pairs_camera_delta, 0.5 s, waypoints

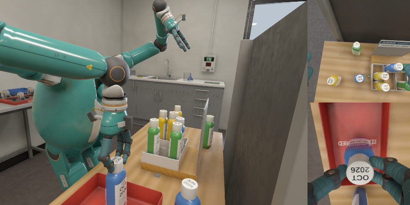R -100 158 457, -4 97 24, 35 -22 91, 27, tips 0 -22 145, 12 22 146, -12 21 146. L 150 -278 858, 51 86 1, -35 21 -91, 126, tips 0 75 145, 12 -74 147, -12 -74 147. Base. Camera 441, 5 -97 -23

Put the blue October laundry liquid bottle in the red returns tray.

R: position x=+0 y=-8 z=-2 grip=+7 thumb thumb_x=+0 thumb_y=-4 thumb_z=+0 index index_x=+0 index_y=+4 index_z=+0 middle middle_x=+0 middle_y=+4 middle_z=+0 | L: position x=+1 y=+73 z=+53 rotation rx=+2.4 ry=-16.9 rz=+4.3 grip=-30 thumb thumb_x=+0 thumb_y=-17 thumb_z=+0 index index_x=+0 index_y=+21 index_z=+0 middle middle_x=+0 middle_y=+21 middle_z=+0 | base forward=+0 left=+0 turn_left=+0.0
